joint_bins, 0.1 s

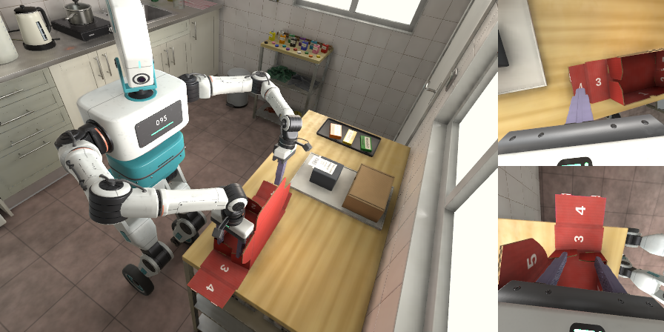R joints 103 21 -113 80 -73 75 -33, 517 -105 83, -1 0 -100, -100 4 1, 69. L joints 89 55 -91 94 -82 76 -140, 506 250 92, 8 -25 -97, 3 -97 25, 0. Torso joints 329. Base. Camera 782 -527 932, -35 64 -69, 84 54 8

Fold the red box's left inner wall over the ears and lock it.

128 128 128 128 128 128 128 136 122 131 126 120 137 122 114 1 128 128 128 128
